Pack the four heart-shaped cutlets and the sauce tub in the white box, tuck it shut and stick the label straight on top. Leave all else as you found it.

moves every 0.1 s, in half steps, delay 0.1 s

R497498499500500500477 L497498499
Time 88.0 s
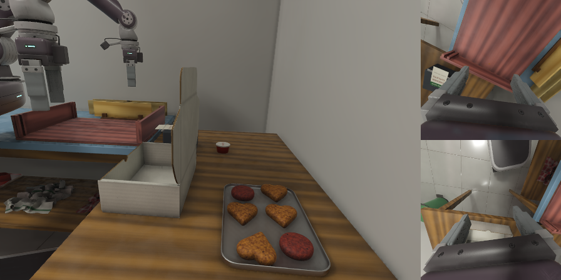C517 R415524375500600500471500596094e366418371 L426521485500600500472500596094e366430472

R504514489502504495500
R511538472503508487500
R517560454505514482500
R523576442506518477500
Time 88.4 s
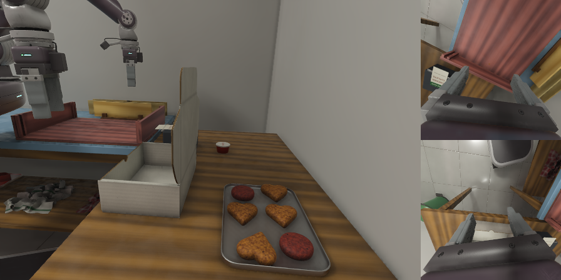C517 R417529372506600501475500597071e368419371 L426521485500600500472500596094e366430472

R522572445506518475500
R515558453501514479500
R506534468500508487500
R502512486499504494500
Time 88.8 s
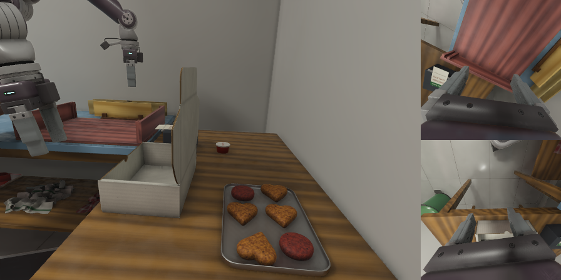C517 R421544361520598504487499599071e377425365 L426521485500600500472500596094e366430472

hold
hold
hold
hold
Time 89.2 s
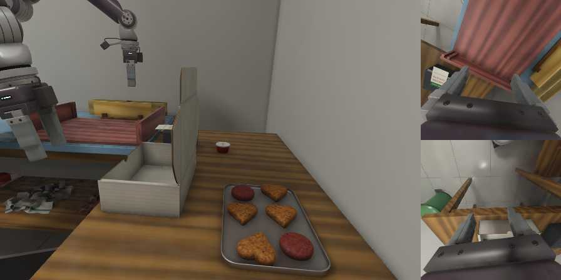C517 R421544360522598503488500599071e378427364 L426521485500600500472500596094e366430472

L498498501
R496496500
hold
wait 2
B501497500
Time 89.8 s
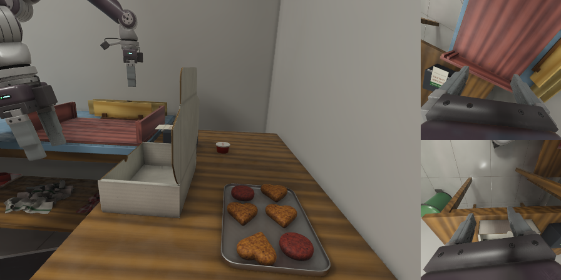C517 R421544360522597503488500599071e377427364 L426521485500600500472500596094e366430472

B504490501
B509480503
B514471505
B517462506
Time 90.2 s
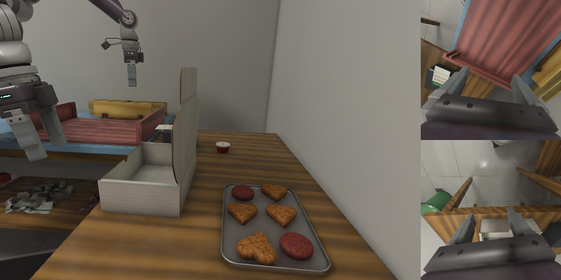C517 R423544358522597503487500599071e380427361 L428521483501600499471501596094e369431468

B520454507
B523447508
B526443508
B527440508
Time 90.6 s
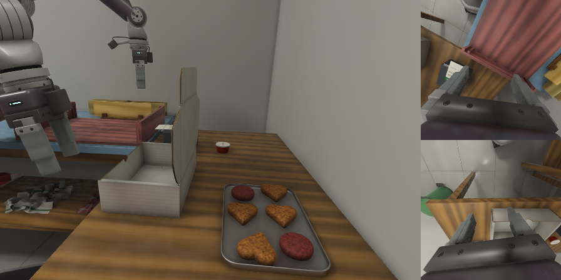C517 R439544344522597503485500599071e395427346 L440521469500600500469500595094e381431454

R499500498 B528439509
B528439509
B526441509
B524445508
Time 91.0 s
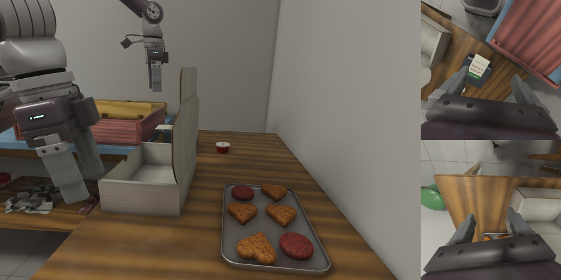C517 R460544325522598504482500598071e416427327 L459521450500600500467500594094e399431434

B522450508
B520456507
B516464505
B512473504
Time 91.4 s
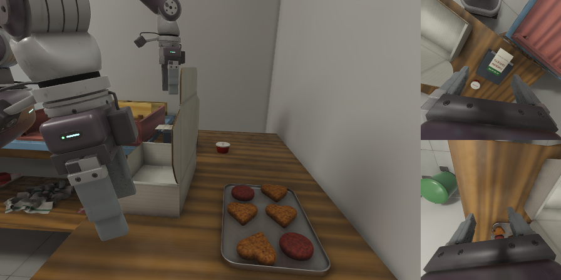C517 R478544310522598505480500598071e433427311 L473521435500600500465500594094e414430417

B508483503
B504492501
hold
hold
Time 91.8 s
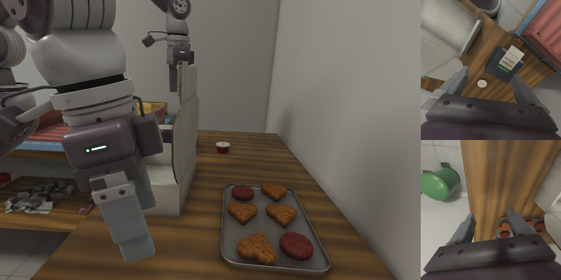C517 R485544304522598505479500598071e440426305 L479521429500600500464500593094e420430411

hold
hold
R524502513500494500500
R551502531500488500500
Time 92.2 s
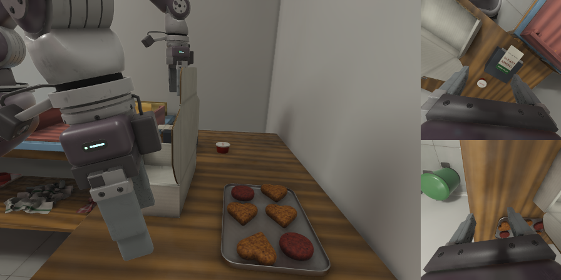C517 R484544305522598505479500598071e440427305 L479521430500600500464500593094e420430411

R572506547500484500500
R583508555500482500500
R587510560501480497500
R586512562501478497500
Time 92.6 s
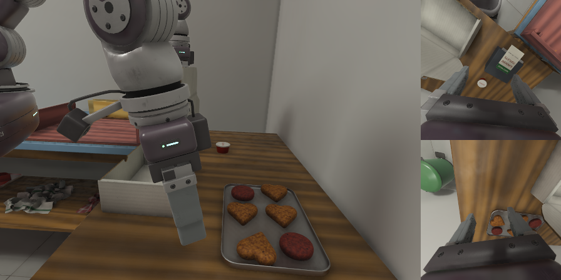C517 R499546313520598507469500595071e451430309 L479521430500600500464500593094e421430411

R584514566501476497500
R583516568502472499500
R581520569502470499500
R579522570501470497500
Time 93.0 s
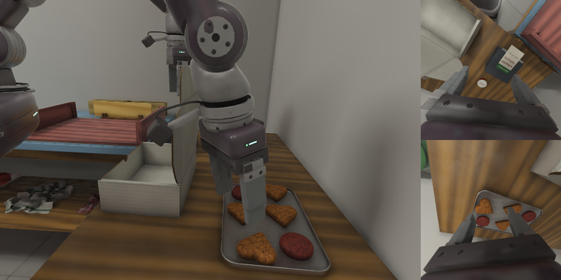C517 R517549326519598510452500588071e463440315 L479521430500600500464500593094e420430411

R576524572501472497500
R570524570501472497500
R557520557503478496500
R540512540503484496500
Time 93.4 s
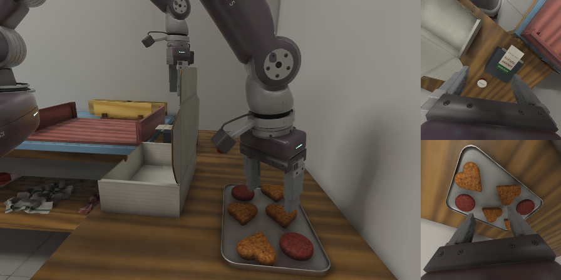C517 R534555341516598514435500576071e474453323 L479521430500600500464500593094e420430411

R522504522501490497500
R509500509
hold
R498498501502500499500
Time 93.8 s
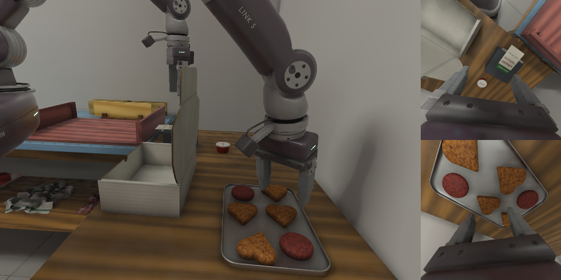C517 R540557347516598515429500570071e477460325 L479521430500600500464500593094e420430411

hold
hold
R496514496
R490530494
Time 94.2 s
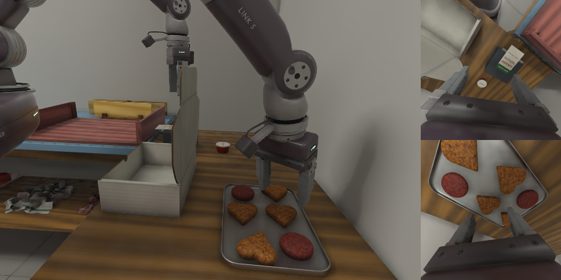C517 R540557347516597516429500570071e477460325 L479521430500600500464500593094e420430411

R490536494
R494534496
R496532497
R497526499500498500497
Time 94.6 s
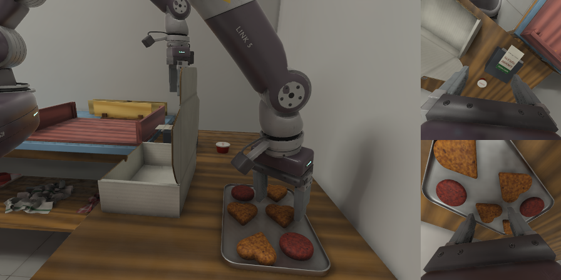C517 R539564346516597516429500570071e479463325 L479521430500600500464500593094e420430411

R497514499500498500496
R497506499
R498500501499500498497
hold
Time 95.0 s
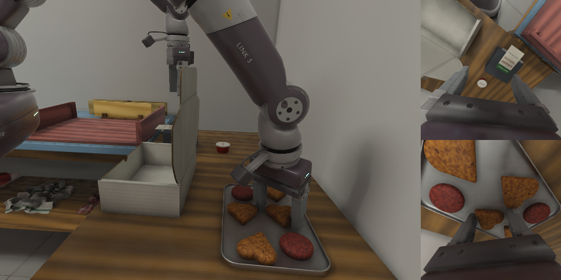C517 R539568346515597516428500570067e480466325 L479521430500600500464500593094e420430411

R498500501500500500497
hold
R497500499500500500497
hold
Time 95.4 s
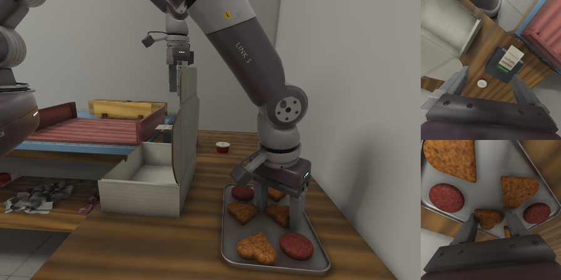C517 R539568346516597516428500570061e480466325 L479521430500600500464500593094e420430411

R497500499500500500497
hold
R497498499500500500497
R496480497
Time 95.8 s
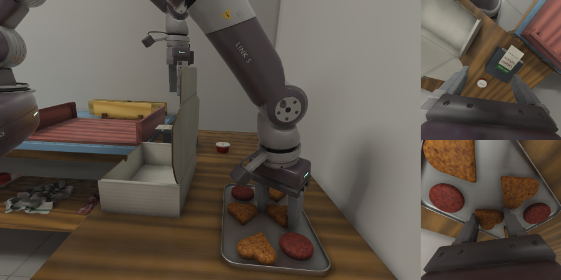C517 R539568346516597516428500570055e480466325 L479521430500600500464500593094e420430411

R496454496
R477442476500502500500
R449450451500504500497
R431462433500504500496
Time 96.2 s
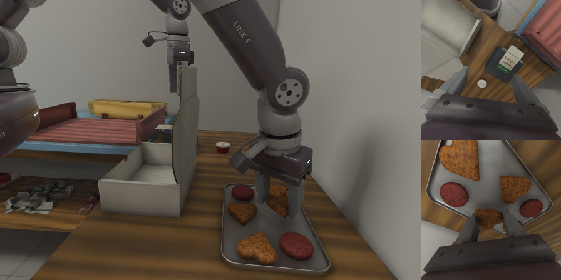C517 R537561344516597516429500570053e477459324 L479521430500600500464500593094e420430411

R424470424501504502509
R421474421499504503497
R416476425499506503509
R408476436497508504500
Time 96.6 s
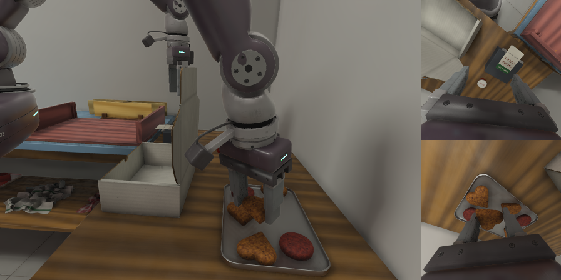C517 R521554328517597516431500572052e468445315 L479521430500600500464500593094e420430411

R402476446497508504500
R395478463495516507500
R389480479493528512500
R387482498492534515500
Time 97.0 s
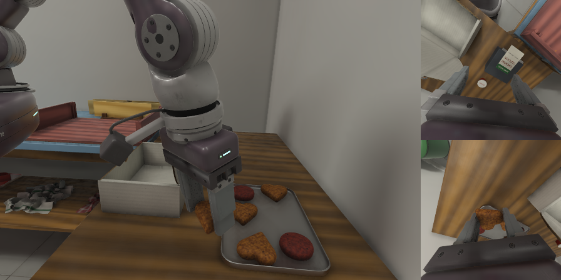C517 R501549317516598513437500578052e455435309 L479521430500600500464500593094e420430411

R389484515493534517500
R400488532493534517500
R413490545493534517500
R434494566494532510500
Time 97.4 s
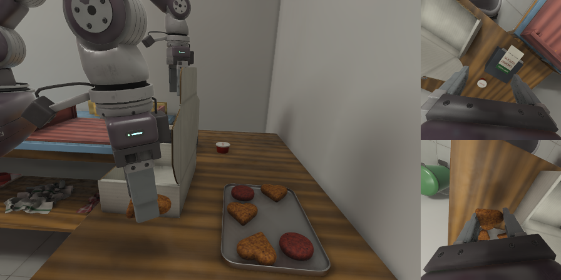C517 R478546320508600504459499591052e445426313 L479521430500600500464500593094e421430411

R457496588498528501500
R482500605502524495500
R506504611505520491500
R522506612504518489500
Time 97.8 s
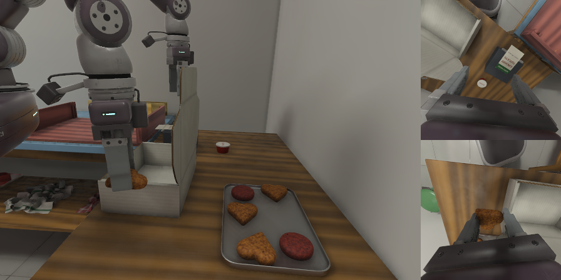C517 R469545337506600500479502598052e440425324 L479521430500600500464500593094e421430411

R529506613504518489500
R529506613504518489500
R528506611504516489500
R530506610504516489500 L497498499
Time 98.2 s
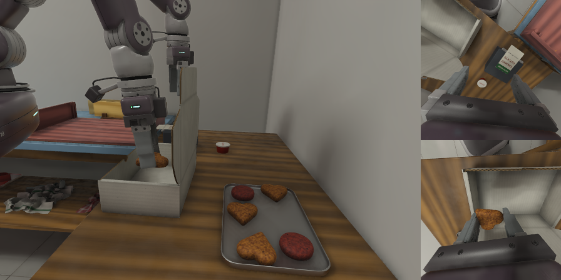C517 R475547361514599499493502600052e440431338 L479521430500600500464500593094e420430411

R531506607504516489500
R525506592505514491500
R518504569503510492500
R510500544502506495500
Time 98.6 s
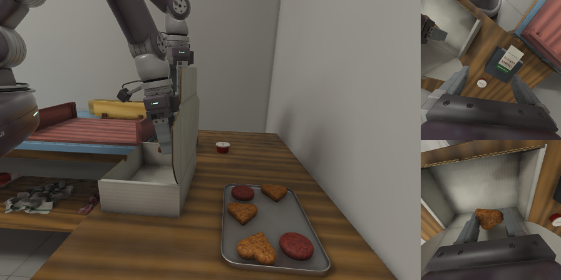C517 R482548383520598498504501600052e442439350 L479521430500600500464500593094e420430411

R505500520501504497500
R501500506502502499500
hold
R499498498
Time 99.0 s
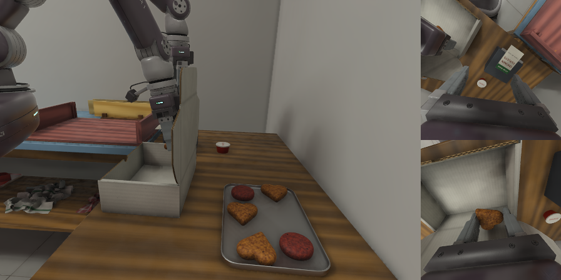C517 R483549389522597498508500600052e442442353 L479521430500600500464500593094e420430411

hold
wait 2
R499524498
R498548496
R498560496
